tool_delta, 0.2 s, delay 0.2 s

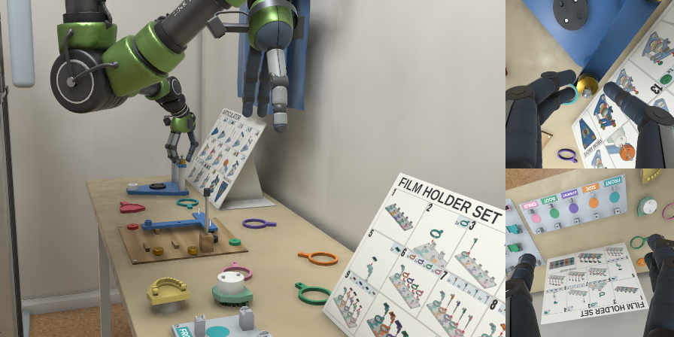R 22 89 756, -1 100 0, -21 -1 98, 126, tips 0 -75 146, 12 74 147, -12 74 147. L -221 362 1763, -1 100 -2, 67 2 74, 32, tips 0 25 145, 12 -24 146, -12 -24 146. Base. Camera 481, 1 22 98, 100 -3 0

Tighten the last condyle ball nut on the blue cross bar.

R500500500t500500500i500500500m500500500 L500500501500500500488t500493500i500505500m500506500 B500500500
